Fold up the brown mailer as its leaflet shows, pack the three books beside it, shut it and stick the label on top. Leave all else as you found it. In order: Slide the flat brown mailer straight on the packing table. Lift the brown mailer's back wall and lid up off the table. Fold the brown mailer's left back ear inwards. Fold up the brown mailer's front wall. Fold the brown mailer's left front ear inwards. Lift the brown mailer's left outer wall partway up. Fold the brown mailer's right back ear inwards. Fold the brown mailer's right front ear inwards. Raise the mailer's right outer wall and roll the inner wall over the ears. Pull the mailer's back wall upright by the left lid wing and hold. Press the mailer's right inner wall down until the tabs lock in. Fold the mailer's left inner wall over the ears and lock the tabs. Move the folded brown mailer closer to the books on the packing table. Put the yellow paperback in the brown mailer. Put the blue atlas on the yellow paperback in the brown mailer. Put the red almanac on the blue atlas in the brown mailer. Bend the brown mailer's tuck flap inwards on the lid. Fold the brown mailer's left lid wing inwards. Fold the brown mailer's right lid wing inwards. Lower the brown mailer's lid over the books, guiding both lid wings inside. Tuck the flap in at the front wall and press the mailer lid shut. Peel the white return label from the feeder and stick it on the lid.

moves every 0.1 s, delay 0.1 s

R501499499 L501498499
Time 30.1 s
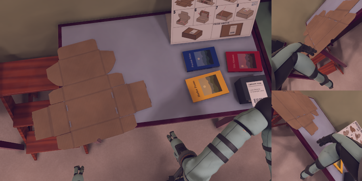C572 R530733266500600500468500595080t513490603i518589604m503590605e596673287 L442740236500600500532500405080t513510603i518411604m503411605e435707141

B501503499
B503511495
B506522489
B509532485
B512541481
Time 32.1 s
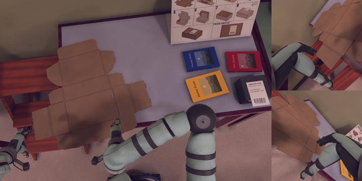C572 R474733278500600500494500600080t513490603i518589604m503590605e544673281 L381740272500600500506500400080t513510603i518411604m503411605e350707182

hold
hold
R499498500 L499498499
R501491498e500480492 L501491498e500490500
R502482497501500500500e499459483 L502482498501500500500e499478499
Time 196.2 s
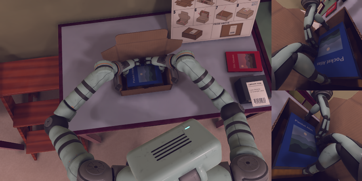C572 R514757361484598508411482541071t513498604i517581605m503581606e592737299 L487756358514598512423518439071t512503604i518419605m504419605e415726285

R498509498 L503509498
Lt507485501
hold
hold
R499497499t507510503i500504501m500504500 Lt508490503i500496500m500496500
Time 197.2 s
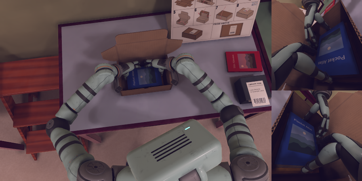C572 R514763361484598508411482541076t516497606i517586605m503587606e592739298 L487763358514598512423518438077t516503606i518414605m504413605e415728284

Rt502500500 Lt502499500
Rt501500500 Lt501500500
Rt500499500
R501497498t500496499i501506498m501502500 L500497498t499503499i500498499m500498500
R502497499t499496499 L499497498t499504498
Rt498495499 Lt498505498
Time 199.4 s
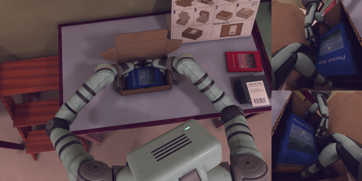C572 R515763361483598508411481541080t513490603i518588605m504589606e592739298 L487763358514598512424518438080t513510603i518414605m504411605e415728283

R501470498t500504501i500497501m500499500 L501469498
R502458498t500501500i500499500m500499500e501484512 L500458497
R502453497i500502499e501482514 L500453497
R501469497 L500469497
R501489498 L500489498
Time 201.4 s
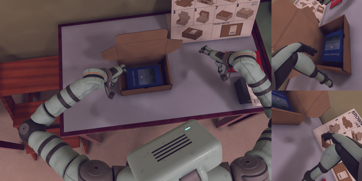C572 R577742359499600501442499582080t513469589i517610589m504610591e632724285 L473739341501600501438501422080t513508604i518413605m504412605e400707279

R549507513500517500500e507501489 L500498499
R548511513501517500500e504504490
R547514513501517499500e503504493
R547515513500517499500e501504496
R547516513500517499500
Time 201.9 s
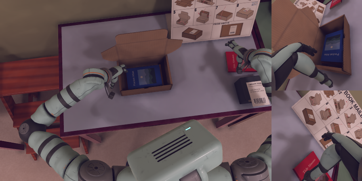C572 R604747367499600501472498596080t513469589i517610589m504610591e637724278 L473739341501600501438501422080t513508604i518413605m504412605e400707279

R547516513500517499500
R543515512501516499500
R526508507501510499500
hold
R500499499
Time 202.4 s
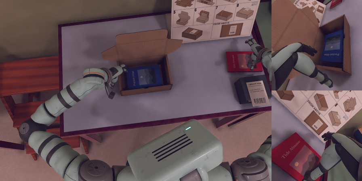C572 R627755374500600501500499600080t513469589i517610589m504610591e637724278 L474739341501600501438501422080t513508604i518413605m504412605e400707279

hold
R499498499
hold
R498498500
L499499499
hold
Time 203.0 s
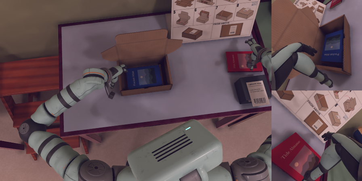C572 R627755374500600501500499600080t513469589i517610589m504610591e637724278 L474739341501600501438501422080t513508604i518413605m504412605e400707279

R499498499
hold
hold
R500514500
R501529501
R501528501
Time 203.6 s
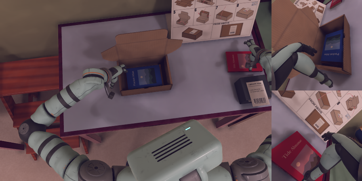C572 R626760374500600501500499600080t513469589i517610589m504610591e636725278 L473739341501600501438501422080t513508604i518413605m504412605e400707279

R500520500
R500515499
R500511498
R500506499
hold
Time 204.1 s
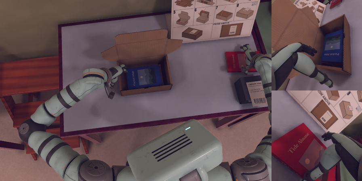C572 R627771374500600501500499600080t513469589i517610589m504610591e634730277 L473739341501600501438501422080t513508604i518413605m504412605e400707279

R499498499
hold
Rt499502503i500497503m500497503
Rt499508507i500491507m500491507
Rt500512509i500488509m500488509
Ri500488509m500487509
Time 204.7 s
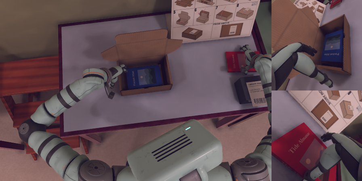C572 R627771375500600501500499600080t512473593i517605594m504605596e633730277 L473739341501600501438501422080t513508604i518413605m504412605e400707279

Rt500504503i500497502m500500499
Rt500498498i500502498m500503497
Rt500498498i500501498
Rt500501500i500497501m500497501
Rt500504502i500496502
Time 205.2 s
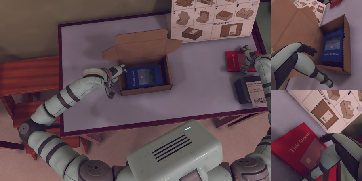C572 R627771375500600501500499600080t513475594i517601597m504602597e633730277 L473739341501600501438501422080t513508604i518413605m504412605e400707279

Rt500504503m500496502
Rt500503502
Rt500503502
Rt500504502i500496502m500498501
Rt500505503i500494503m500496502
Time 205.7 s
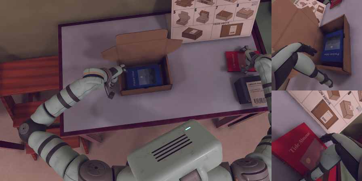C572 R627771374500600501500499600080t513478597i517599598m504599599e633730277 L473739341501600501438501422080t513508604i518413605m504412605e400707279

R501499499t500506503i500493504
Rt500507503i500492504m500495502
Rt499508503m500494502
Ri500491503
hold
R492499497 L512499503501501500500t500496501i500507501m500505500
R477499492500499500500 L532500509504503500500
R466499489500497501500 L545501513505505500500t500496500m500505500
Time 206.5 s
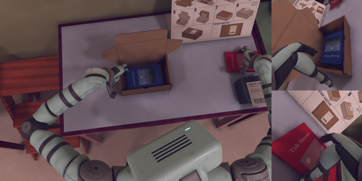C572 R624770374501600502500498600080t513480598i518598598m504598600e633731277 L477739342501600502437502423078t513507604i518416605m504415605e402708280

R463499488 L549501514506505501500t500496500m500503500
R463499488500498500500 L550502513506505500500t500493501i499504500
R463499488500497500500 L549502513506505500500t500501500i500500499
R462499488499497500500t501505502i500490504m500493502 L549501513507505500500t500499500i500502500m500502500
R463499488499498500500 L549501513507505500500t500486501i500510501m500507500
